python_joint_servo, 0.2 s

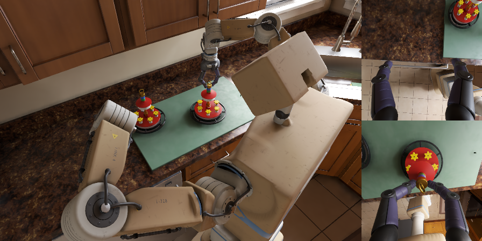R joints 126 16 -126 73 -77 40 -103, 464 -247 209, 0 0 -100, -45 -89 0, 20, tips 0 -19 146, 0 18 146. L joints 156 56 -125 120 -73 18 -129, 407 351 294, 47 -8 -88, -17 -98 0, 126, tips 0 75 146, 0 -74 147. Torso joints 563. Base. Camera -127 521 917, 52 -49 -70, -72 -70 -4
right.servo_j([2.203, 0.273, -2.204, 1.270, -1.344, 0.699, -1.794])
right.gripper.move(0.020)
right.move_thumb(0.000, -0.019, 0.146)
right.move_index(0.000, 0.018, 0.146)
left.servo_j([2.726, 0.980, -2.187, 2.090, -1.281, 0.318, -2.246])
left.gripper.move(0.126)
left.move_thumb(0.000, 0.075, 0.146)
left.move_index(0.000, -0.074, 0.147)
torso.move(0.563)
base.move(0.000, 0.000, 0.000)

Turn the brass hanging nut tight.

right.servo_j([2.154, 0.286, -2.113, 1.230, -1.437, 0.634, -1.343])
right.gripper.move(0.005)
right.move_thumb(0.000, -0.010, 0.143)
right.move_index(0.000, 0.006, 0.142)
left.servo_j([2.725, 0.979, -2.187, 2.089, -1.280, 0.319, -2.245])
